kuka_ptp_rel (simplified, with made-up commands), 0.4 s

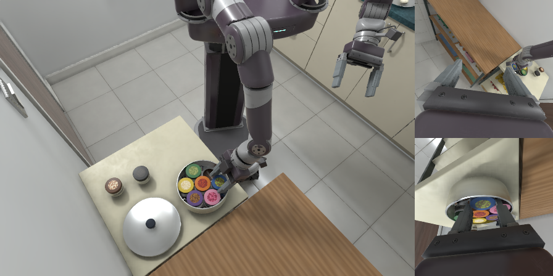R joints -15 80 4 73 125 -38 -39, 525 -185 61, 11 -50 -86, 98 21 0, 52. L joints 32 -7 62 117 -63 -54 -159, 405 217 317, 76 -37 -53, -32 -93 18, 94. Torso joints 907. Base. Camera 846 -286 889, -51 9 -86, 16 99 1

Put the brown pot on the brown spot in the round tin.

R: PTP_REL {A1 0.03, A2 0.52, A3 -0.12, A4 -0.53, A5 0.21, A6 -0.15, A7 -0.30}
R: GRIP(67.5)
